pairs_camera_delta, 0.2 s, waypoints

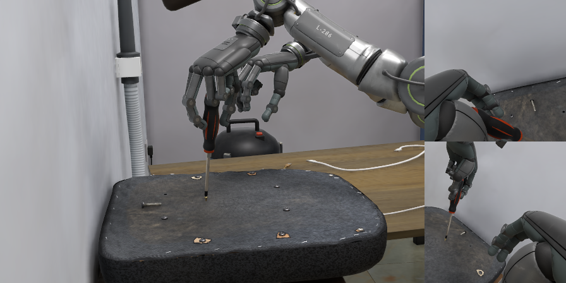R 97 -72 1564, -29 95 -15, -80 -32 -51, 44, tips 18 24 148, 28 86 149, 8 86 149, -12 48 79, -26 47 71. L -1 -42 1314, -4 98 21, 86 -7 51, 33, tips 17 -30 148, 28 -80 149, 8 -82 149, -12 -51 68, -27 -50 62. Camera 672, -4 -97 -23

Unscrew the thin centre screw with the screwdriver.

R: position x=+0 y=+0 z=+0 rotation rx=+0.1 ry=+0.0 rz=+0.0 grip=+1 thumb thumb_x=+0 thumb_y=+0 thumb_z=+0 middle middle_x=+0 middle_y=+1 middle_z=-1 ring ring_x=+0 ring_y=+0 ring_z=-1 little little_x=+0 little_y=+0 little_z=+0 | L: position x=-14 y=-3 z=-2 rotation rx=+0.1 ry=+28.2 rz=+6.4 grip=+1 thumb thumb_x=+1 thumb_y=+0 thumb_z=+0 index index_x=+0 index_y=-3 index_z=+0 middle middle_x=+0 middle_y=-1 middle_z=+0 ring ring_x=+0 ring_y=+2 ring_z=+6 little little_x=+1 little_y=+2 little_z=+5
